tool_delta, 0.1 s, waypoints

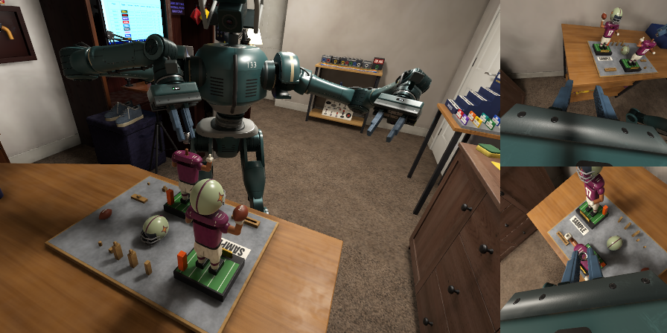R -136 261 564, 34 82 -47, -81 -1 -59, 15. L 363 244 620, -58 54 -61, -72 1 69, 40. Base. Camera 1306, 4 51 86, 100 -7 0

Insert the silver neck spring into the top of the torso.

R496500505500500501485 L501500500 B500500500
